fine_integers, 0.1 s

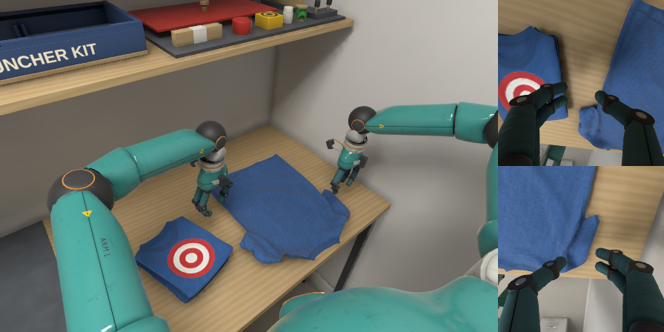R 534 -317 102, 2 0 -100, 47 -88 1, 43, tips 0 -30 145, 12 29 147, -12 29 147. L 555 78 111, 4 0 -100, 50 -87 2, 40, tips 0 30 145, 12 -28 146, -12 -28 146. Base. Camera -14 177 738, 72 -25 -65, -30 -95 3
53414,-31657,10192,30441,7570,241,4258,0,-3045,14543,1151,2941,14671,-1152,2903,14655,55513,7823,11052,30272,8065,575,4038,0,2953,14497,1151,-2792,14626,-1152,-2799,14649,0,0,0

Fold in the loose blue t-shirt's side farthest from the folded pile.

54081,-31862,9492,30821,5971,111,4265,0,-3062,14542,1152,2961,14669,-1152,2881,14653,57661,9408,10451,29697,10034,277,4009,0,2938,14497,1151,-2781,14632,-1152,-2780,14651,6,-11,0
